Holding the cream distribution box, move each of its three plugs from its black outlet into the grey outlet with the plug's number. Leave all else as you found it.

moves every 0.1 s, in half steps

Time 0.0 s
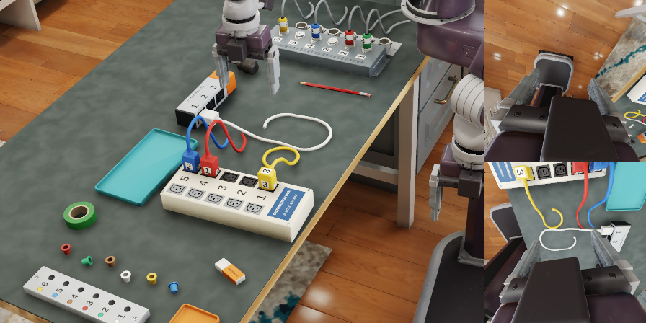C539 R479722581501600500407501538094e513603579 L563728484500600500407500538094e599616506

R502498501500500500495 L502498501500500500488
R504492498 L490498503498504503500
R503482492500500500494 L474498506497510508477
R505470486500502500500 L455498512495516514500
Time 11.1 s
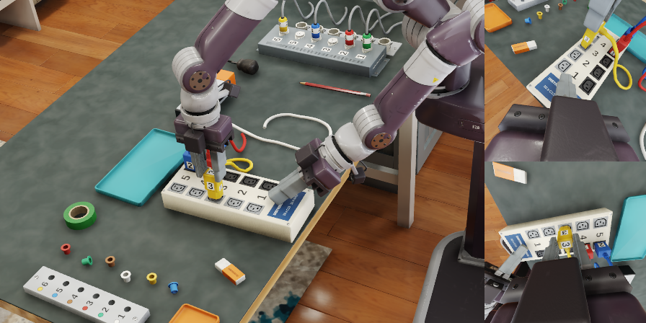C539 R458742540500600500411500546029e512644558 L485752534417556491489500599000e582672539

R498504499506502499500
R498506499
R498508499
R498512499
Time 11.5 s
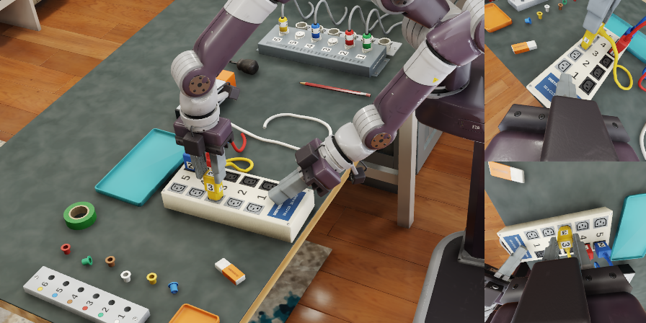C539 R458743540501600502411499546029e511645557 L485752534417556491489500599000e582672539

R498514499
hold
hold
hold
R501508498
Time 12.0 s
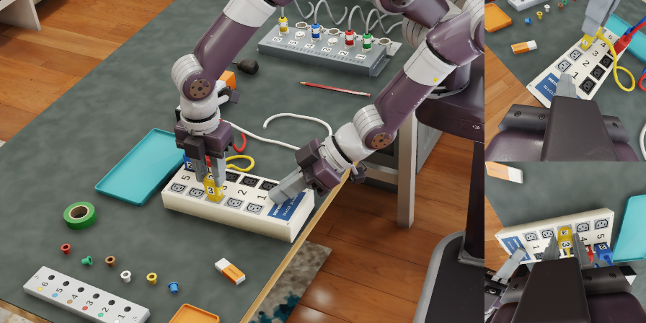C539 R458745540500600502411499546029e510646557 L485752534417556491489500599000e582672539

R501518498
R501524498
R501528498
R501534498
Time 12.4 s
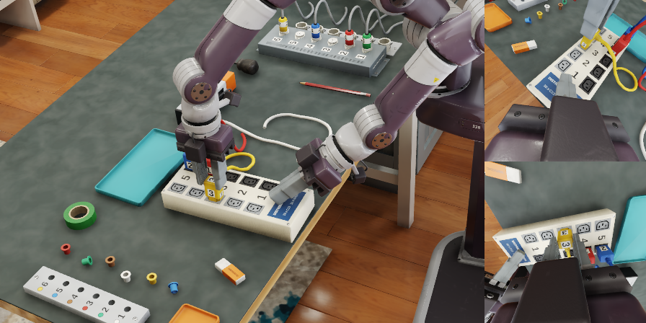C539 R458747540500600502411499546029e509647556 L485752534417556491489500599000e582672539

R500538500
R500538500
R502530501
R502516501
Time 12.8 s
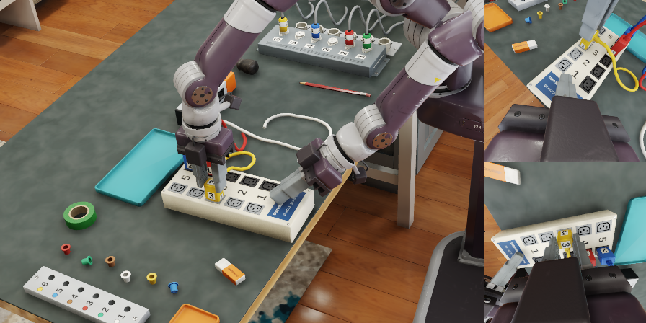C539 R458748540499600502411498546029e509648556 L485752534417555491489500599000e582672539

R502506501
R502498501
R502492501
R502490501
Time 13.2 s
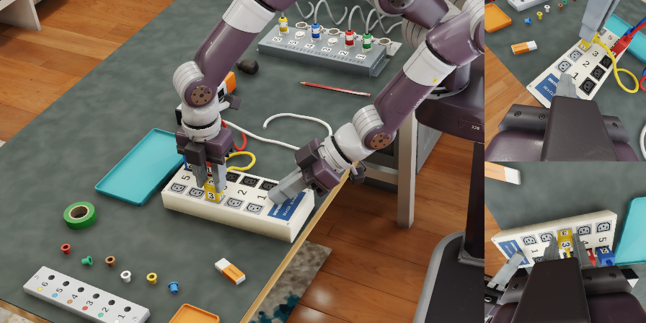C539 R457748540500600502411499546029e509647556 L484752534417555491489500599000e582672539

hold
hold
hold
R502498501500500500500
hold
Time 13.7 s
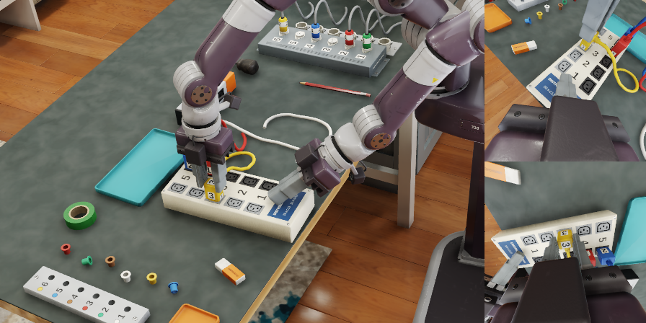C539 R458748540500600502411499546029e509647556 L485752534417556491489500599000e582672539

hold
hold
R500500500500500500500
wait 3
R500500500500500500510 L513544499
R501496506501500498507 L510546500
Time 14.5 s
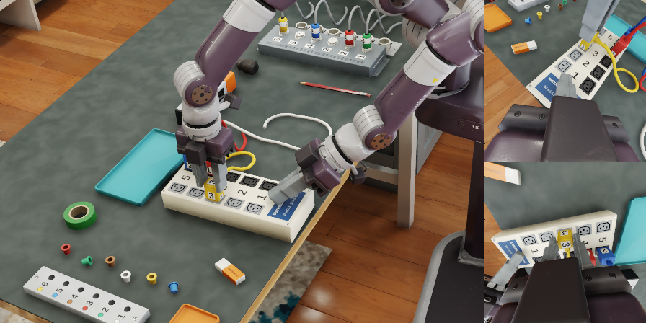C539 R458748540500600502411499546039e509647556 L485752534417555491489500599000e582672539

R499474536 L497548510502500487500
R494458567498500499493 L481548523
R493482586 L464550536
R494516584498500499500 L456552545
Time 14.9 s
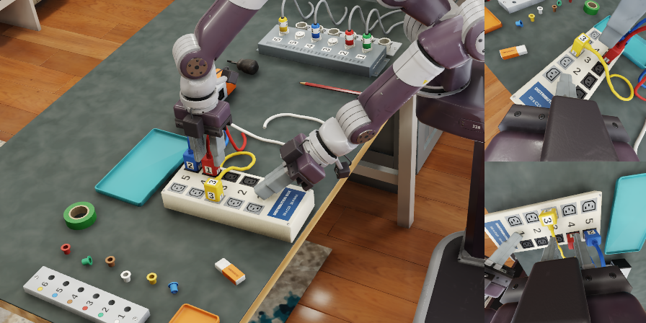C539 R457743555500600500411500546032e511644564 L476752539418556491489500599000e579676542

R496520554 L463552538
L481552526
R498502499 L499552512
hold
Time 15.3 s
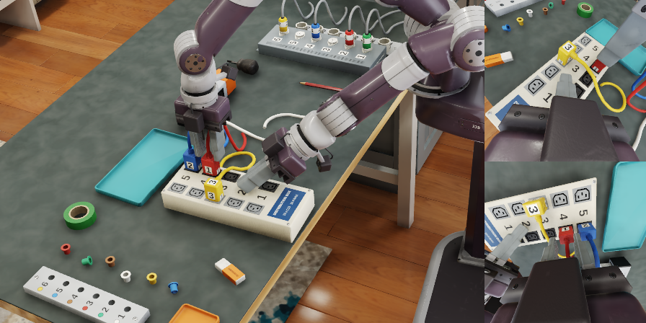C539 R457745559500600500411500546032e510644567 L470752544418556491489500599000e576683545

hold
hold
hold
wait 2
R497502498 L520552500
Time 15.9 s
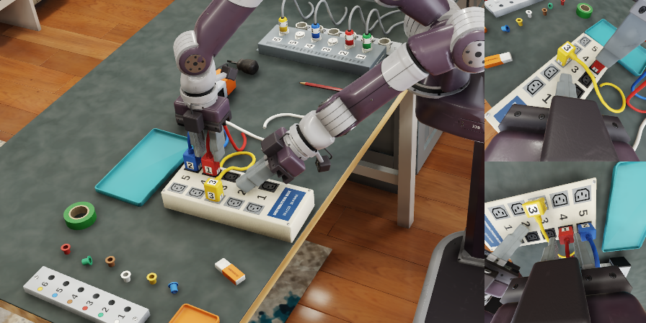C539 R456745559500600500411500546032e509644567 L470752544418556491489500599000e576684545

hold
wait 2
R500502497
R500506497
R498510496500500497500
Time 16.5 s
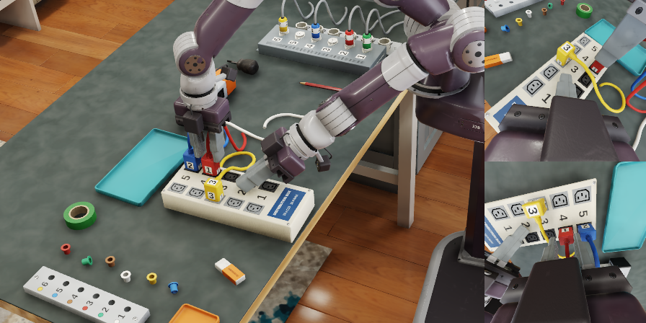C539 R456746559500600500411500546032e509645567 L470752544418556491489500599000e576684546

R497512498
R498512499
R501514498
R501516498
